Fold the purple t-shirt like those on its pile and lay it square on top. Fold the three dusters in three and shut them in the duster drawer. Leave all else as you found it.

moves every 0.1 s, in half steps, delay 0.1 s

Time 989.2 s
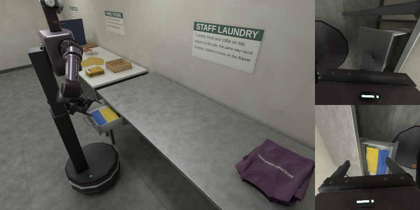C532 R370693545543576548441564451110e381605462 L309744611562570536555429543000e251632620

L533500529
L532500527
L532500527
L532500527
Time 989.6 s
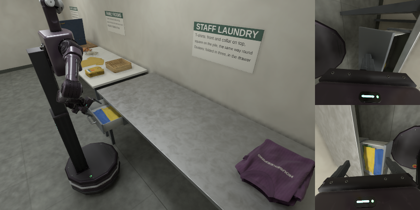C532 R370693545543576548441564451110e381605462 L316744616562570537555429543000e253633625

L532500527
L532500527
L533500526
L532500527
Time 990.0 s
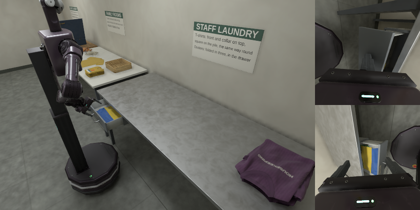C532 R370693545543576548441564451110e381605462 L322744621562570537555428543000e254633627

L532500527e514506520
L532498527
L533498526
L533500526
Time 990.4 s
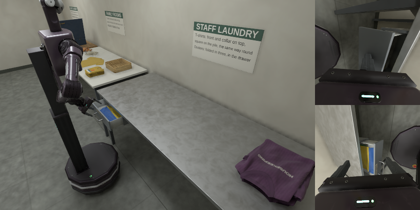C532 R370693545543576548441564451110e381605462 L328744625562570536555429543000e256634630

L533500526
L532498527
L530498526
L532498525
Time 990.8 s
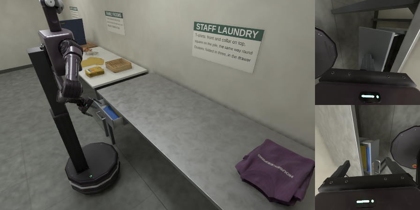C532 R370693545543576548441564451110e381605462 L334744630562570536556429543000e258635633

L530498523
L526498522
L523498520
L520498517
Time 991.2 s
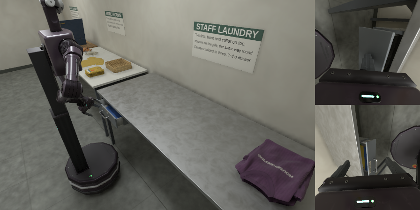C532 R370693545543576548441564451110e381605462 L340744635562570536555429543000e260635635

L518498516
L517498514
L517498514
L514498512
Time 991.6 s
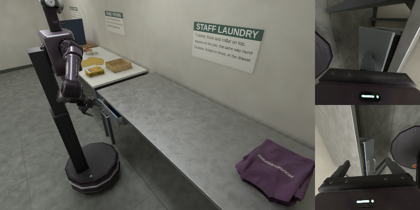C532 R370693545543576548441564451110e381605462 L343744637562570536555429543000e262636636

L511498509
L508498507
hold
hold
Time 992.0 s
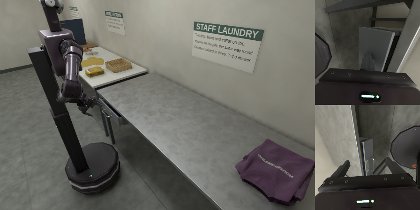C532 R370693545543576548441564451110e381605462 L345744639562570536555429543000e263636637

hold
L503498503
L505498504
L506498505
L508498507
L508498507
L508498507
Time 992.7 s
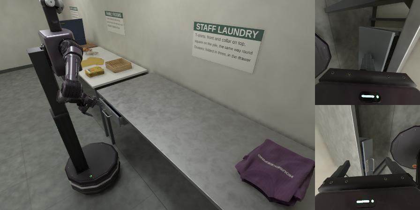C532 R370693545543576548441564451110e381605462 L346744639562570536555429543000e263636637

L508498507
L508498507
L508498507
L506498505
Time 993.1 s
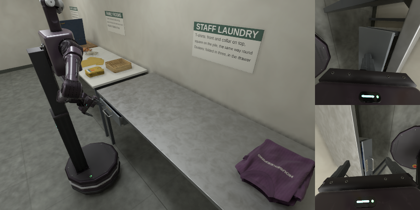C532 R370693545543576548441564451110e381605462 L347744640562570536555429543000e264636637

L506498505
L506498505
L508498507
L506498505
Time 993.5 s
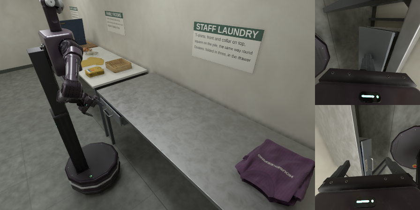C532 R370693545543576548441564451110e381605462 L348744641562570536555429543000e264637638

L506498505
L506498505
L508498507
L508498507
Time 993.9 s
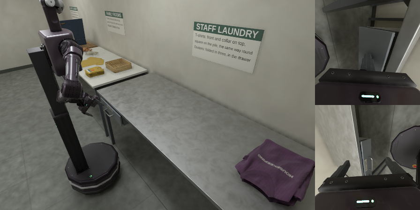C532 R370693545543576548441564451110e381605462 L349744642562570536555429543000e264637638

L506498505
L506498505
L506498505
L508498507
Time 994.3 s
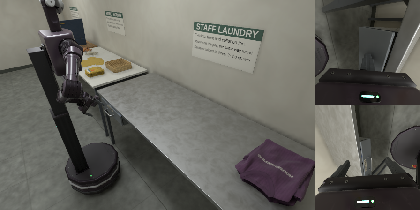C532 R370693545543576548441564451110e381605462 L350744642562570536555429543000e265637638

L508498507
L508498507
L506498505
L508498507
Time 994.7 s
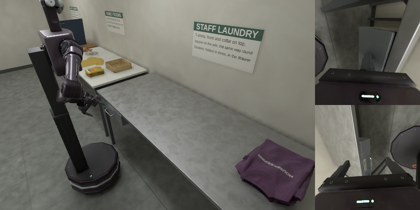C532 R370693545543576548441564451110e381605462 L351744643562570536555429543000e265637638

L509498508
L511498509
L512498510
L502500501500500500500
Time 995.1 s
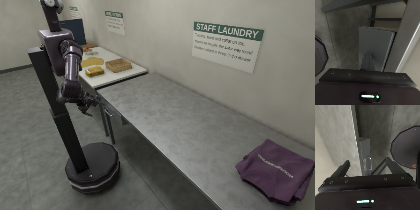C532 R370693545543576548441564451110e381605462 L351744643561570536556429543000e266637639

L502500501501500498500
hold
hold
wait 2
L500498500
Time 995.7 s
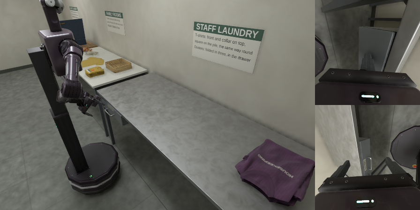C532 R370693545543576548441564451110e381605462 L351744643562570537555429543000e266637638

L489494491
L476490482
L467490474
L465486473501500498540
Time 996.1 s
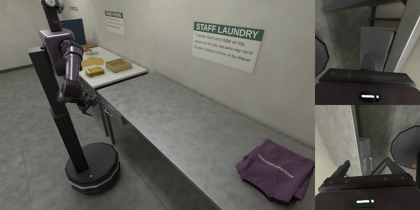C532 R370693545543576548441564451110e381605462 L348742641562570537555429543000e264636638

L461474475501500498540
L456462475500500500540
L457456476500500500540
L457454476500500500529
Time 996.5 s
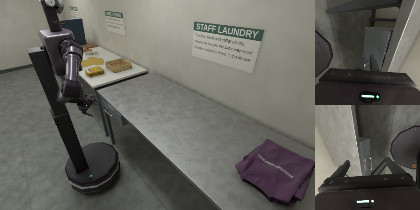C532 R370693545543576548441564451110e381605462 L339736635562569537555428543022e257632638

L457454476
L457456476500500500540
L465456483501500498540
L469456490501500498536
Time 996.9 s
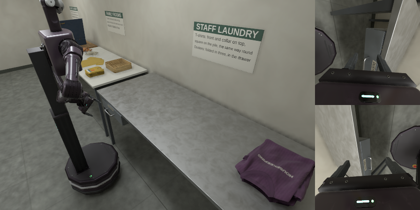C532 R370693545543576548441564451110e381605462 L329726630562570537555429543065e249626640

L471456491
L471456491
L472454492
L472454492
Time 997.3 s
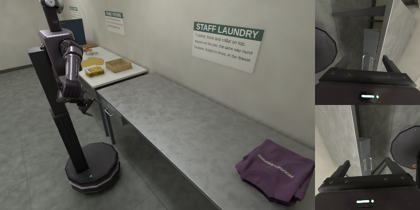C532 R370693545543576548441564451110e381605462 L322715628562569537555428542094e243617644

L472456492
L472456492500500500516
L475456495
L481456497
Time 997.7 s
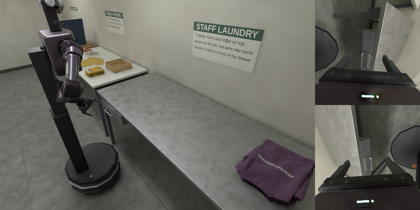C532 R370693545543576548441564451110e381605462 L316705626562570537555428542094e240610648

L484454497
L484454497
L484456497e497478519
L487458497
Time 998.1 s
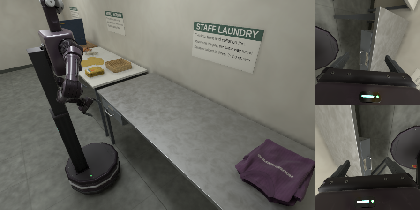C532 R370693545543576548441564451110e381605462 L313696626562570537555428543110e238606650

L493474499
hold
hold
hold
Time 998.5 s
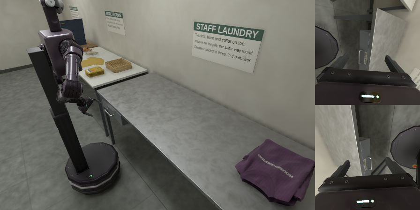C532 R370693545543576548441564451110e381606462 L311691626562570537555428542110e238603653

hold
hold
hold
hold
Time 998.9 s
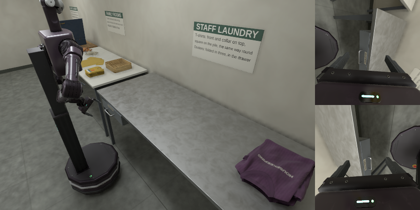C532 R370693545543576548441564451110e381606462 L311691626562569537555428542110e238603653

hold
hold
hold
hold
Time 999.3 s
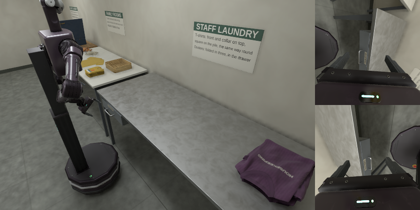C532 R370693545543576548441564451110e381606462 L311691626562569537555428542110e238603653

done
